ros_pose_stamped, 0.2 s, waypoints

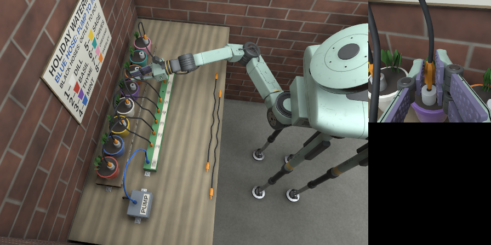R 922 -59 186, 93 28 -23, 28 -96 0, 14. Base. Camera 601 621 1131, 6 -45 -89, -99 -13 0
pose: {position: {x: 0.9219, y: -0.0589, z: 0.1859}, orientation: {x: -0.775, y: -0.111, z: -0.615, w: 0.090}}
gripper: {position: 0.0136}
base: {forward: 0.0000, left: 0.0000, turn_left: 0.000}

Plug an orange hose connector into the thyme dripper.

pose: {position: {x: 0.9317, y: -0.0566, z: 0.1799}, orientation: {x: -0.771, y: -0.109, z: -0.621, w: 0.088}}
gripper: {position: 0.0000}
base: {forward: 0.0001, left: 0.0003, turn_left: 0.001}
